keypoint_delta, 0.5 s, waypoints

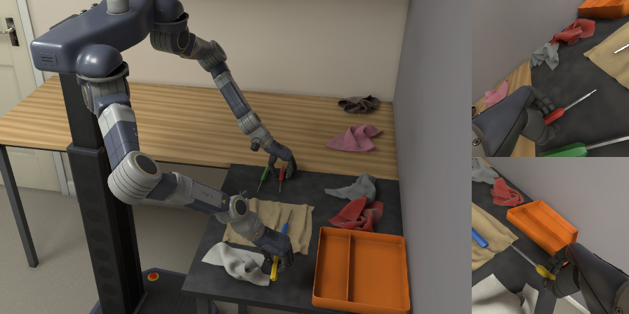R 99 1049 1103, 4 100 7, 100 -3 -8, 13, tips 14 32 124, 20 60 125, 4 58 125, -13 56 122, -27 56 109. L 153 1114 1625, 3 100 -1, -99 3 13, 28, tips 15 -25 124, 21 -68 125, 4 -68 125, -13 -68 121, -27 -71 110. Base. Camera 1129, -1 54 84, 100 1 0

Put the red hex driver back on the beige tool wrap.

R500500500512500499488500501t498518494i500490497m500495498r501498499l500500500 L500500500513499498488500502t500496500i500509500m500508500r500507500l500509500 B500500500
